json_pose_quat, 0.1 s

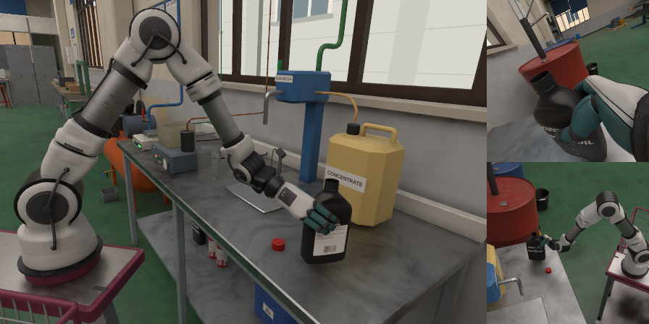R 450 -726 152, 35 -75 -57, -91 -42 0, 52, tips 15 11 124, 21 78 125, 4 78 125, -13 78 121. Camera -250 -627 508, 94 16 -31, 18 -98 3
{"arm": {"position": [0.450, -0.726, 0.152], "rotation": [0.252, 0.747, -0.474, 0.392], "gripper": 0.052, "thumb": [0.015, 0.011, 0.124], "index": [0.021, 0.078, 0.125], "middle": [0.004, 0.078, 0.125], "ring": [-0.013, 0.078, 0.121]}}

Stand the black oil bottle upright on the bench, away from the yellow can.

{"arm": {"position": [0.449, -0.726, 0.133], "rotation": [0.252, 0.747, -0.475, 0.392], "gripper": 0.037, "thumb": [0.016, 0.036, 0.120], "index": [0.021, 0.065, 0.123], "middle": [0.004, 0.070, 0.124], "ring": [-0.012, 0.075, 0.121]}}
